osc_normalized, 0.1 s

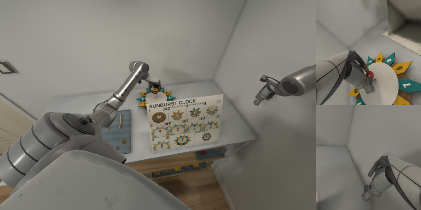R 762 -130 1111, 1 14 -99, 99 -10 0, 17, tips 16 28 122, 18 74 124, 7 47 80, -11 44 72. L 641 439 960, -1 0 -100, -70 71 1, 10, tips 17 -34 123, 18 -71 124, 7 -48 68, -11 -47 61. Base. Head 35 48. Camera 122 46 1548, 54 38 -75, 57 -82 0

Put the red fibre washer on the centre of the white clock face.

[0.000, 0.000, 0.000, 0.000, 0.000, 0.000, 0.68, 0.000, 0.000, 0.000, 0.000, 0.000, 0.000, 0.000, 0.000, 0.000, 0.000, 0.000, 0.000, 0.016, -0.005, -0.019, 0.000, 0.000, 0.000, 1.00, 0.000, 0.000, 0.000, 0.000, 0.000, 0.000, 0.000, 0.000, 0.000, 0.000, 0.000, 0.000, 0.000, 0.000, 0.000, 0.000, 0.000]
